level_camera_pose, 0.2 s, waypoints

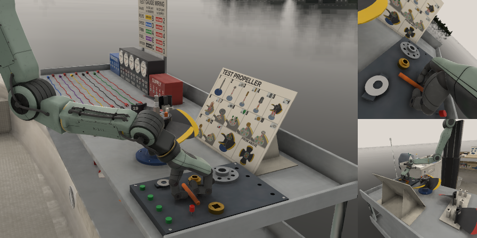R 45 564 950, 4 100 -2, 94 -3 33, 11, tips 22 35 128, 23 77 130, 8 53 89, -13 48 80. Base. Camera 1466, 0 33 94, 100 -1 0
R511641488504600498594497533011t500500500i500500500m500500500r500500500 B500500500

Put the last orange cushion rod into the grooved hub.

R514641482502600500593498536011m500500499r500500499
